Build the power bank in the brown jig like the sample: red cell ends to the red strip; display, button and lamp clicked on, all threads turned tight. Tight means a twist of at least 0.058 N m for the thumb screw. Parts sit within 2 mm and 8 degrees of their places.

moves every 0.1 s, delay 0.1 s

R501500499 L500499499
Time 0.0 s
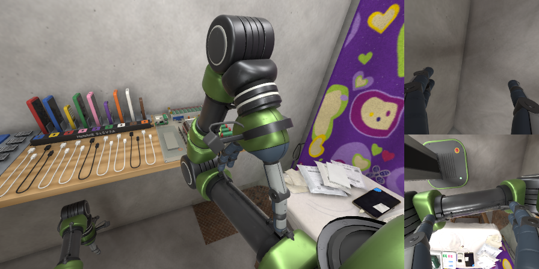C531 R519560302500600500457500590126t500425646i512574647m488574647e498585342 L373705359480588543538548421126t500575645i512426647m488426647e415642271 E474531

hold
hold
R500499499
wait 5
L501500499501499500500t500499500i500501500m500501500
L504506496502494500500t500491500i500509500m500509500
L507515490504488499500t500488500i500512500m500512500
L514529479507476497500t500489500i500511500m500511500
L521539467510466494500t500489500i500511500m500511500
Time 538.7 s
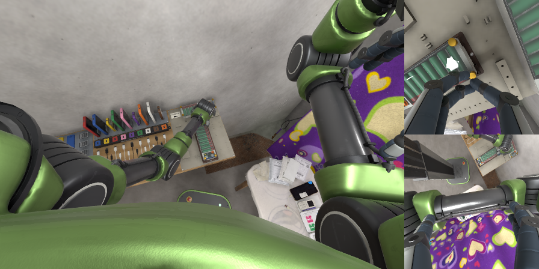C566 R558548283500600500517500599126t500425646i512574647m488574647e564573329 L504729370494599489533512594000t500505642i512489646m488501642e462647286 E510566

hold
Lt500486491m500507496
hold
Lt500488492m500507496
Lt500491494i500515493m500505497
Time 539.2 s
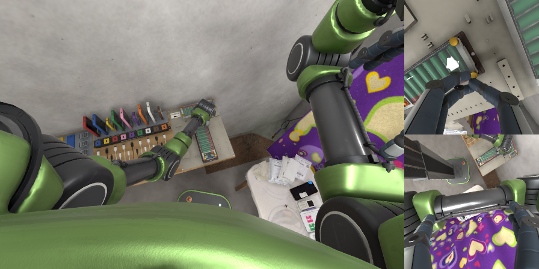C566 R558548284500600500517500599126t500425646i512574647m488574647e564573329 L504729370494599489533512594000t500503640i512491646m488499642e462647286 E510566

L499499502t500501499i500507497m500496501
Lt500514504i500497500m500486504
Lt500518505i500493501m500483505
Lt500519506i500493501
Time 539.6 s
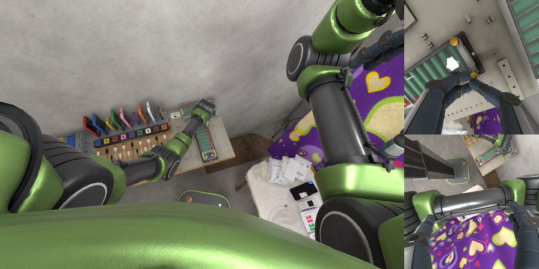C566 R558548284500600500517500599126t500425646i512574647m488574647e564573329 L504729370494599489533512594007t500512643i512488646m488488646e462647287 E510566

Lt500509503i500495500m500493501
L498498499t500501501m500498500
L497496500t500498500i500499500m500500501
L496493501t500497500i500501500m500501500
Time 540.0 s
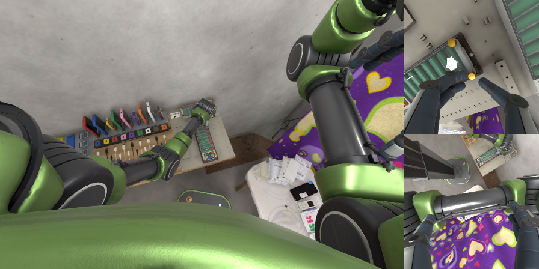C566 R558548283500600500517500599126t500425646i512574647m488574647e564573328 L504728370494599489533512594020t500520645i512483647m488482647e462647286 E510566

L497491501
L498491500
Lt500499500m500501500
hold
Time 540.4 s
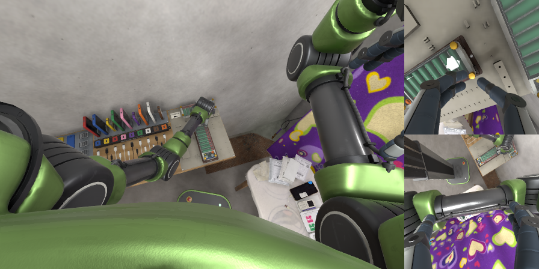C566 R558548283500600500517500599126t500425646i512574647m488574647e564573328 L503726371495599489533512594017t500518645i512484647m488483647e461647286 E510566

Lt500499500
Lt500499500m500501500
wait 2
L500499499
L500499499500498500500
L500500500501491499500
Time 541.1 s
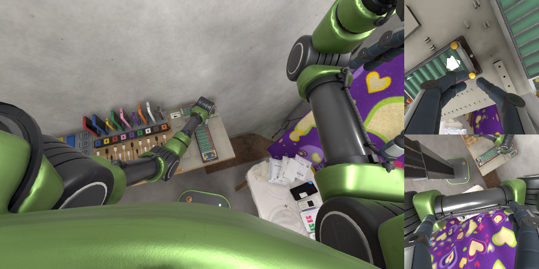C566 R558548283500600500517500599126t500425646i512574647m488574647e564573328 L503726371495599489532512594015t500517645i512484647m488484647e461647286 E510566

L499501501501480499500
L499501502501467500500
L499500503501457500500
L499501503501451500500
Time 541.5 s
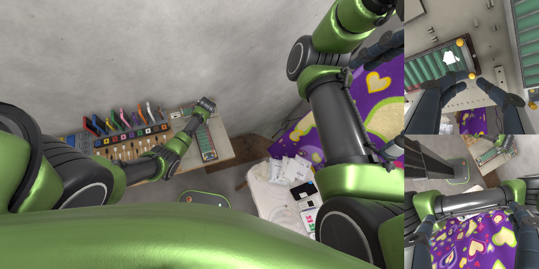C566 R558548283500600500517500599126t500425646i512574647m488574647e564573328 L503726371499599488501512599015t500517645i512484647m488484647e463646287 E510566

L498503502500449500500
L498505501500455500500
L499505500500464500500
L499504499500477500500
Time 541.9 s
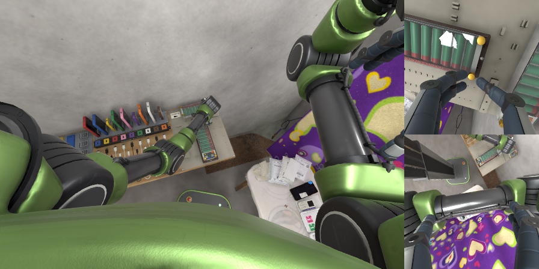C566 R558548283500600500517500599126t500425646i512574647m488574647e564573328 L502728372505599489450512586015t500517645i512484647m488484647e467644291 E510566

hold
hold
hold
hold
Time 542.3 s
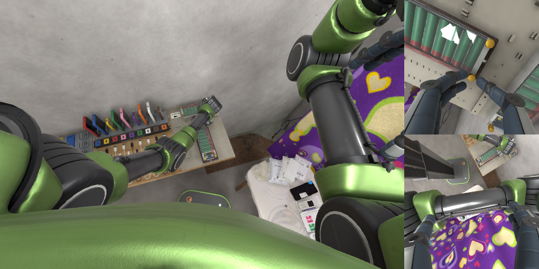C566 R558548283500600500517500599126t500425646i512574647m488574647e564573328 L502729372506599490442512580015t500517645i512484647m488484647e468643293 E510566

L500499499499500499500t500495500i500505500m500505500
L500500499
Lt500495500i500505500m500506500
Lt500495500i500501500m500506500
L499500499t500501500m500506500
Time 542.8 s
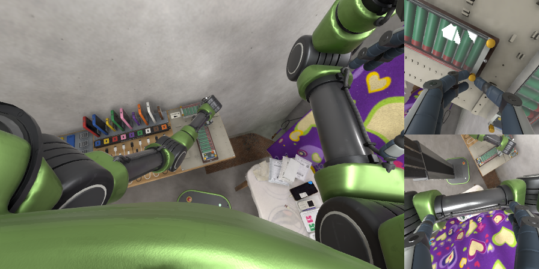C566 R558548283500600500517500599126t500425646i512574647m488574647e564573328 L503729372507599489442513580007t500513646i512488647m488490647e468642293 E510566

Lt500498499i500502499m500501499
Lt500490496i500509497m500506497
L499500499500502500500t500481491i500515494m500512494
L500500499500511500500t500480489i500517492m500513493
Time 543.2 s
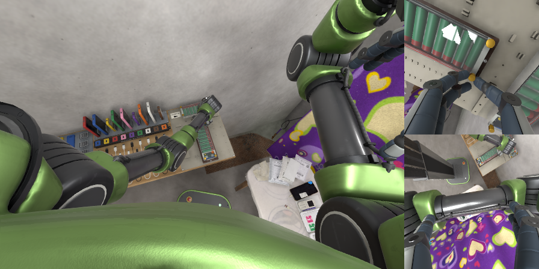C566 R558548283500600500517500599126t500425646i512574647m488574647e564573328 L503729372507599489442513580002t500511645i512488647m488496645e468642293 E510566

L500500498500521500500t500481489i500519491
L501499497501529500500t500480489i500521490m500508495
L500499497501532500500
L500499497501533500500m500507496
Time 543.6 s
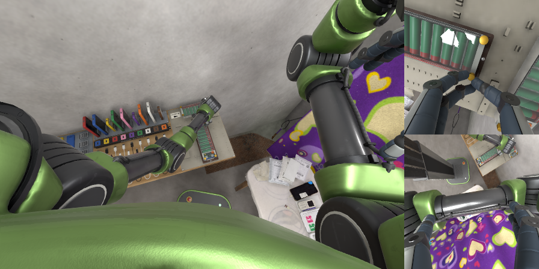C566 R558548283500600500517500599126t500425646i512574647m488574647e564573328 L503729372503599487467513594000t500508644i512488647m488502642e466644290 E510566

L499499497501533500500t500482490
L499500497501533500500
L498500498500533500500
L498500498500533501500
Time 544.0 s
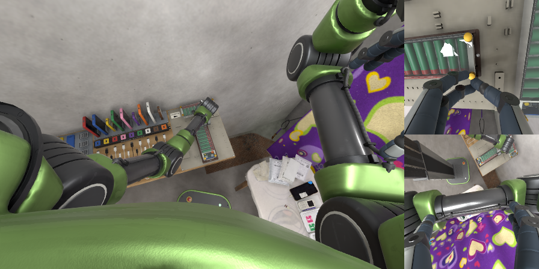C566 R558548283500600500517500599126t500425646i512574647m488574647e564573328 L503729371499599487500513599000t500506643i512488646m488501642e463646288 E510566

L497500498500531500500t500483490i500520491
L496500499500522500500
hold
L495499501501505500500t500485492
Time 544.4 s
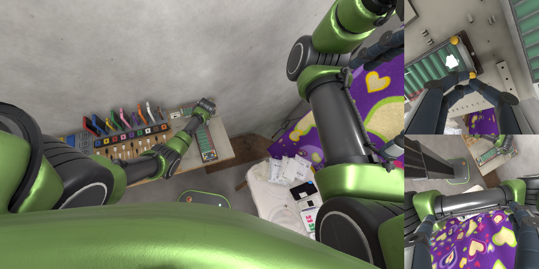C566 R558548284500600500517500599126t500425646i512574647m488574647e564573329 L504729371495599488531513594000t500503641i512489646m488500642e462646288 E510566

hold
hold
hold
L498500500500500500500
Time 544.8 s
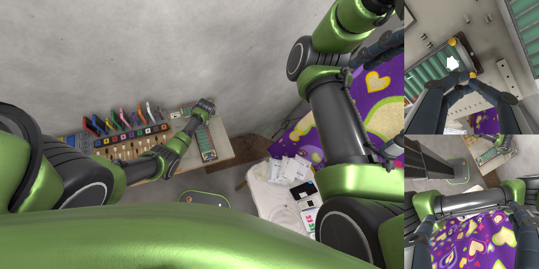C566 R558548284500600500517500599126t500425646i512574647m488574647e563573329 L504729370495599488533513594000t500503642i512489646m488500642e461647287 E510566

hold
L498499500
Lm500510496
hold
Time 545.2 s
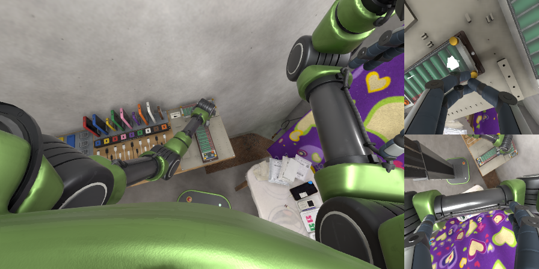C566 R558548284500600500517500599126t500425646i512574647m488574647e564573329 L504729370495599488533513594000t500501641i512491646m488499643e462647287 E510566

Lt500487492m500511495
hold
Lt500493495i500512494m500505497
Lt500506501i500502498m500494501
Lt500516504i500494500m500486503
Lt500517505i500493501m500486504
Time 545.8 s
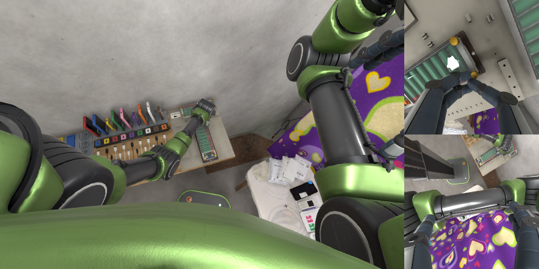C566 R558548284500600500517500599126t500425646i512574647m488574647e564573329 L504729370495599488533513594000t500504641i512490645m488494644e462647287 E510566

Lt500517505i500493501
Lt500508502i500496501
L498497500t500501500i500499500
L497495500t500498500i500501500m500499500
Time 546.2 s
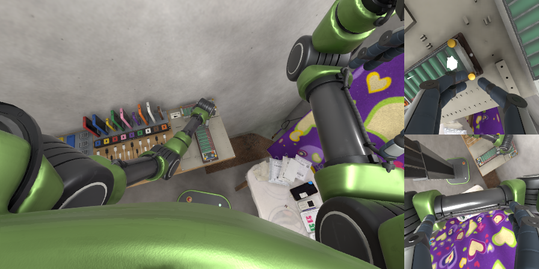C566 R558548283500600500517500599126t500425646i512574647m488574647e564573328 L504729370495599488533513594019t500520645i512484646m488484647e462647286 E510566

L497491501
L498490500t500498500m500501500
L499492500
L499495499
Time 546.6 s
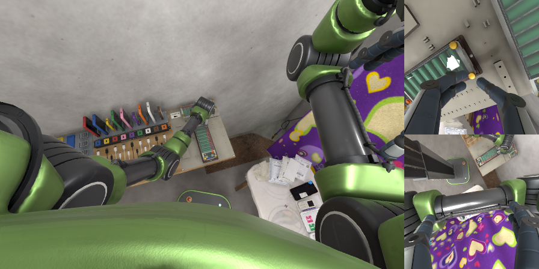C566 R558548283500600500517500599126t500425646i512574647m488574647e564573329 L503726371495599488533513594015t500517645i512485646m488484647e461647286 E510566

hold
hold
hold
L500496497500495501500
L501493494501489502500
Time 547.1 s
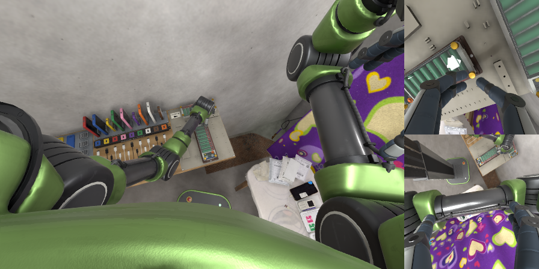C566 R558548283500600500517500599126t500425646i512574647m488574647e564573328 L503725371495599488532513594015t500517645i512485646m488485647e461647286 E510566

L503492488502473504500
L504493481504457505500
L506495476505442507500
L507497474507434508500
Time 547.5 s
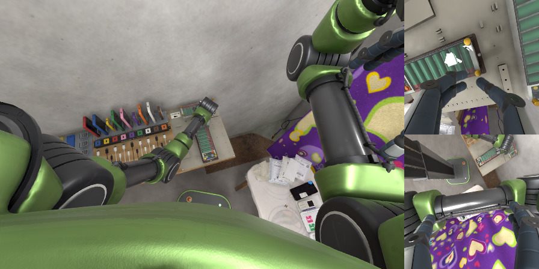C566 R558548283500600500517500599126t500425646i512574647m488574647e564573328 L504723366494599488499512599015t500517645i512485646m488485647e463648283 E510566

L507498474508429507500
L507499473510427505500
L506499472512427500500
L506499471515427495500
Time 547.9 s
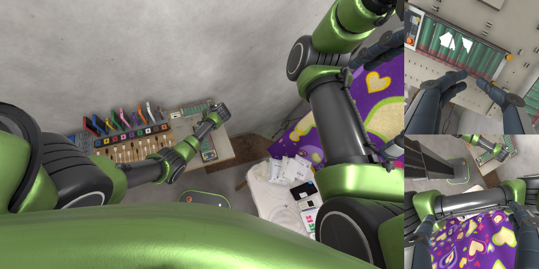C566 R558548283500600500517500599126t500425646i512574647m488574647e564573328 L506723358496600494426501567015t500517645i512485646m488485647e469646284 E510566

L505499469515427490500
L504499469514426486500
L504499469512427482500
L505500469509428478500
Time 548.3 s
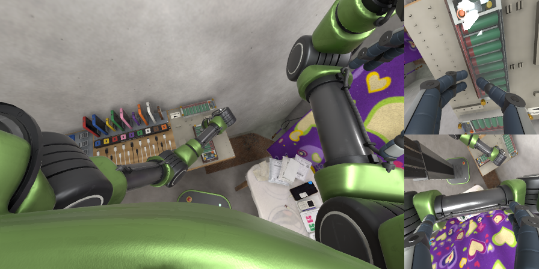C566 R558548283500600500517500599126t500425646i512574647m488574647e564573328 L509723348506599513401507488015t500517645i512485646m488485647e466648278 E510566

L505500469504428478500
L506500470497429479500
L507500471490428484500
L508500472485428489500
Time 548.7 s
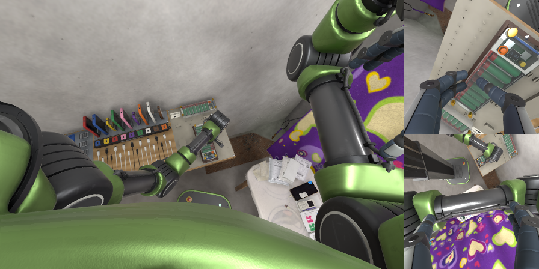C566 R558548284500600500517500599126t500425646i512574647m488574647e564573329 L511723338511596526455528415015t500517645i512485646m488485647e459651272 E510566

L509499472483428494500
L508499472484428497500
L508499471487428500500
L508499471490427503500
